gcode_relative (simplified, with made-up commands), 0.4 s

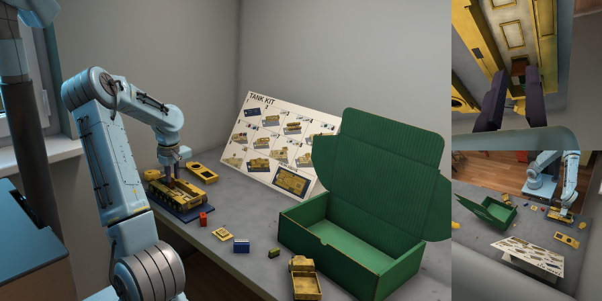R 368 373 84, 0 0 -100, -100 -2 0, 22. Camera -233 -529 663, 62 67 -41, 73 -68 1

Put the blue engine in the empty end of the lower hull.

G91 G1 X-2.3 Y-78.3 Z16.1 A-0.3 B-0.4 C10.3 S42.2
